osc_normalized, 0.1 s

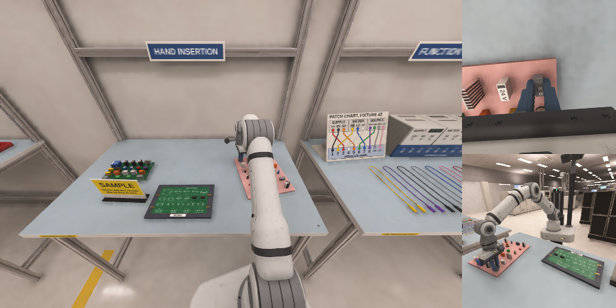R 715 -162 28, 0 0 -100, 100 -9 0, 13. Base. Head -17 38. Camera 6 124 658, 75 -24 -61, -30 -95 0

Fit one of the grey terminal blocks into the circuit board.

[0.001, 0.000, 0.029, 0.000, 0.000, 0.000, 0.99, 0.000, 0.000, 0.000, 0.000, 0.000]
